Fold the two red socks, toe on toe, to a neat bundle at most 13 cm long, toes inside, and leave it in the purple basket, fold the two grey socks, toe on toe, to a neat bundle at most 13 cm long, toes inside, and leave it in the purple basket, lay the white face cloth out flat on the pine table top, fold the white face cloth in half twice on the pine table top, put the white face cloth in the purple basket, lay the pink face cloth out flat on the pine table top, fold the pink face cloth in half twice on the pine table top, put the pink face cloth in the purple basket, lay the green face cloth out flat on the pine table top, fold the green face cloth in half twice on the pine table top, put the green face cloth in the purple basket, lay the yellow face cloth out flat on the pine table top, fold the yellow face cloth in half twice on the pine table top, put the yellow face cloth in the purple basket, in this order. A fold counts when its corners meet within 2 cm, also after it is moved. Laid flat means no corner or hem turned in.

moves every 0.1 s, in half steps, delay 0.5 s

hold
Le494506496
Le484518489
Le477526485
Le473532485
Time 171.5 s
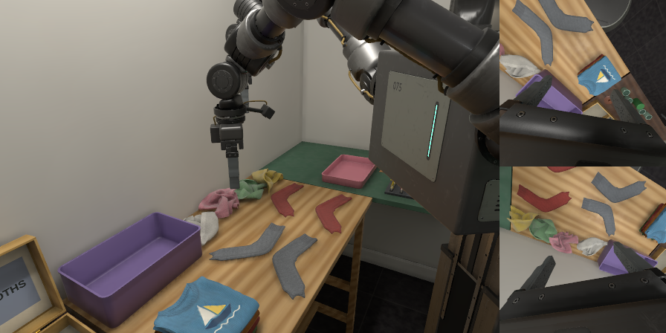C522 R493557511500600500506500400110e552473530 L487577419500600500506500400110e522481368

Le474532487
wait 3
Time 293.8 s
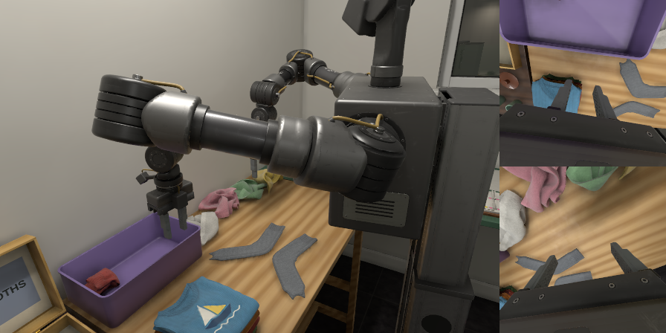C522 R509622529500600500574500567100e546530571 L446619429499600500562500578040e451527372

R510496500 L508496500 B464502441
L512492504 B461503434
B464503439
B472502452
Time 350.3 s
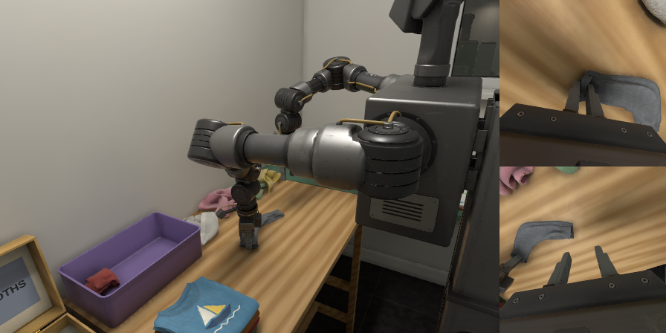C522 R531629532499600500569501572045e580537560 L492666476500600508507492599012e475559425

hold
hold
hold
hold
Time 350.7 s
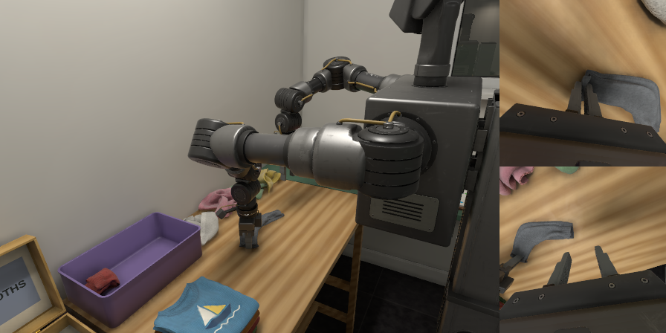C522 R531629532499600500569501572045e580537560 L492666476500600507507493600007e476559426

hold
R502500502 L500496500496500500500
R506500504500502500500 L500490500494500500500
R510500508500504500500 L500482504492500500500
R512500508500504500500 L502476504492500500500
R512500508500504500500 L502474506492500502500
R514500509 L502474508494500502500
R516500513500504500500 L500472512494502500500
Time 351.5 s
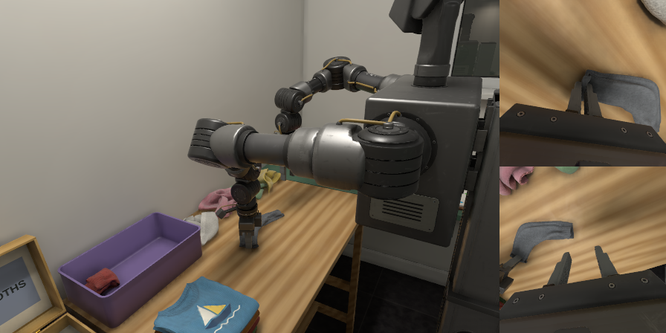C522 R531629533499600500569501572045e580537560 L492665476500600506507494600007e476558426

R515500515500504500500 L501472516492506500500
R515500517500506500500 L501470520492506500500
R517500517500506500500 L503472522494506500500
R515500517 L501474520494506500500
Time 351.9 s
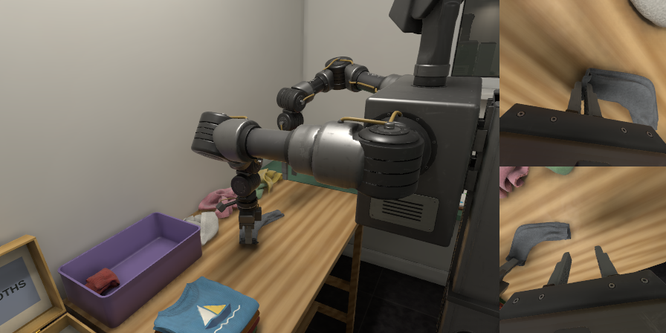C522 R533629534499600500571501570045e582537562 L492661477500600501506499600007e478555429

R512498512500504500500 L501480516494506502500
R508498506 L500486510
L500494504498502500500
hold
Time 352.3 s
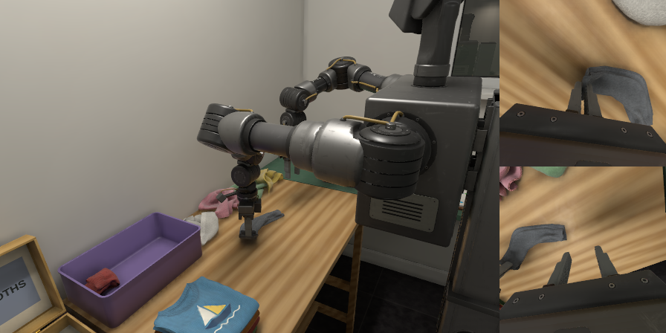C522 R536629537499600500573501568045e586538563 L492655481500600497509503599007e481552433

L500502498
hold
R500500500
L500500502500502500500
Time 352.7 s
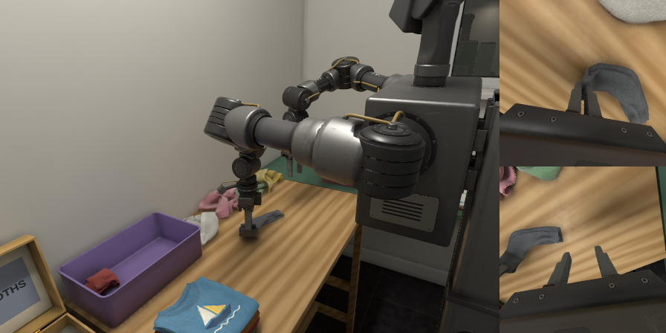C522 R538629539499600500575501566045e589538565 L492652484499600493513507599007e485549437

L502498506500506500500
L502496512500510500500
L503496518502512500500
L503496522502512500500
L505494524502512500500
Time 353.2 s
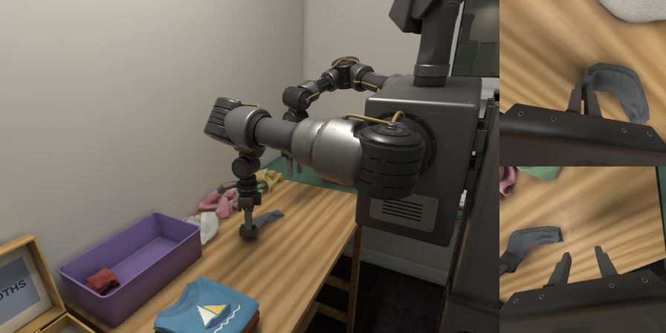C522 R538629539499600500575501566045e589538565 L492652484500600493513507599007e485549437

L505494526502514502500e517506515
L507494526502514502500
L507496526500512500500
L507498524500512500500
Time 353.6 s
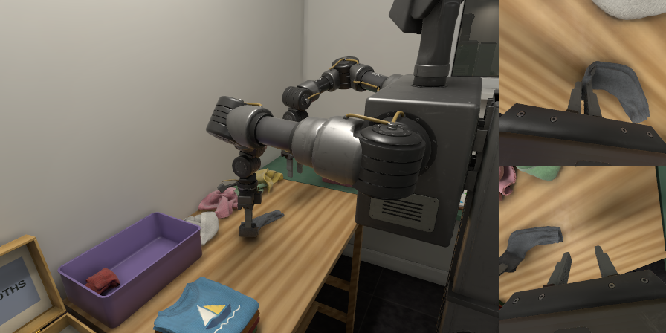C522 R538629539499600500575501566045e589538565 L493652486499600494518506598007e487549438

L507504522500512500500e519514517
L509506522502512500500e516518513
L507508522502512500500e517518515
L509508524500512500500e525520517
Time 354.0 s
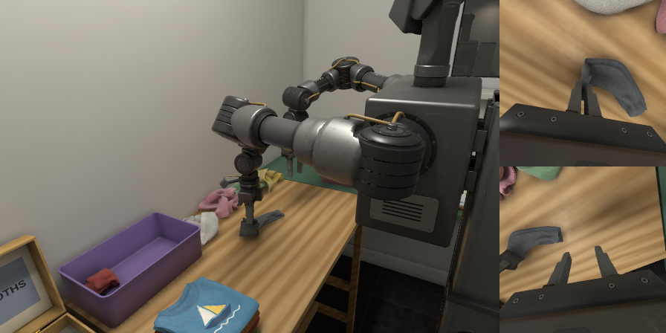C522 R538629539499600500575501566045e589538565 L494651491498600495527505596007e490550441

L509510522500512502500e525520517
L509510520500512502500e523520515
L505508518502510502500e518512513
L508516512500506500500e520520511
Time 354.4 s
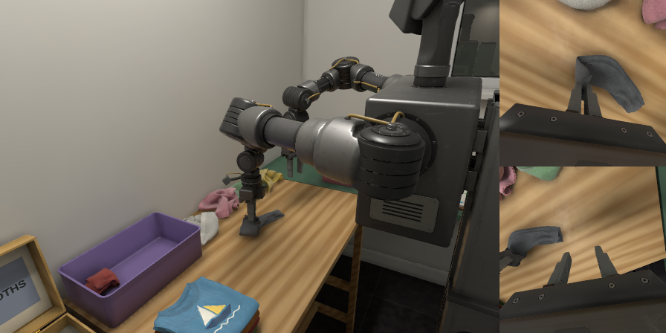C522 R538629539499600500575501566045e589538565 L495651495498600495535505594007e494552445

L504518508
L504522508
L504524508
L504526506e516530507
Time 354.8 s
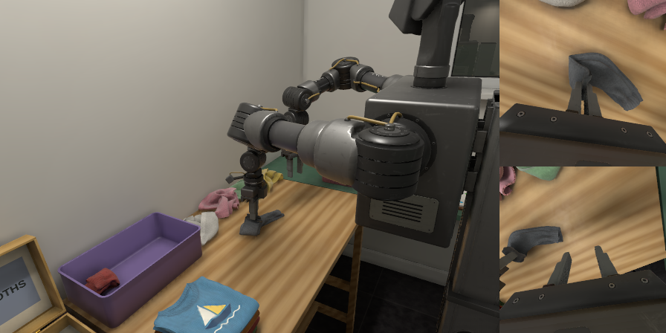C522 R538629539499600500575501566045e589538565 L497653500497600496542505590007e498555448

L504524504e514530505
L504522504
L502518504
hold
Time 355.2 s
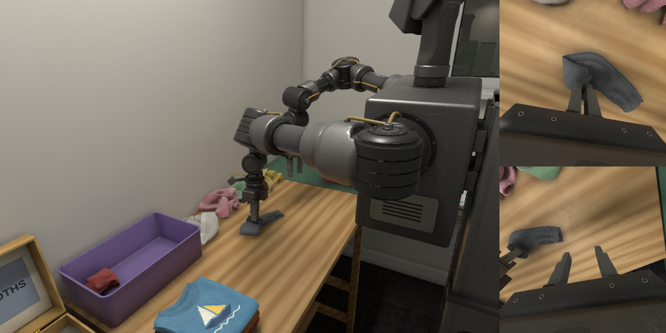C522 R538629539499600500575501566045e589538565 L498656502497600495545505589007e502559450

hold
hold
L500500500500500500507
L502498500500500500521
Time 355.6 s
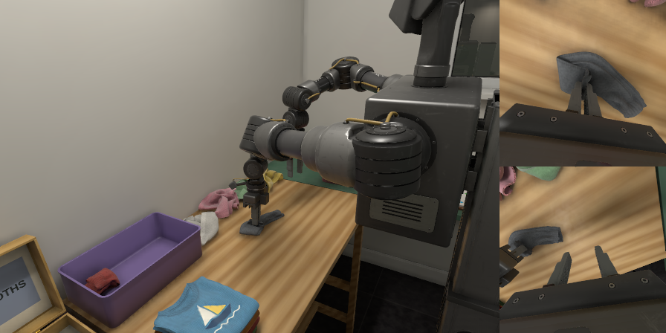C522 R538629539499600500575501566045e589538565 L499661503497600496545505589007e505564451

L502498502
L502496502500500500517
hold
L502498502
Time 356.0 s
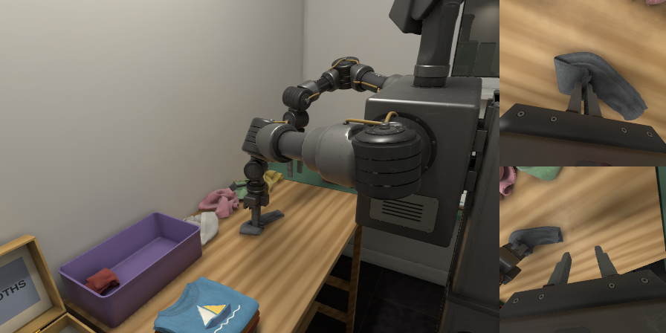C522 R538629539499600500575501566045e589538565 L499662504497600496545505589007e506566452

hold
hold
hold
hold
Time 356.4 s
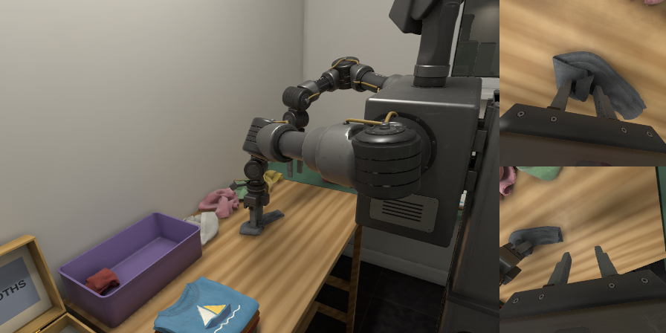C522 R538629539499600500575501566045e589538565 L499662504497600496545505589042e507565452

R494508494 L498490498500500500503
R486516489500502500500 L498478496500500500505
R481522485 L498468496
R477526481 L498464496502500500503
R477528481500502500500 L498464494
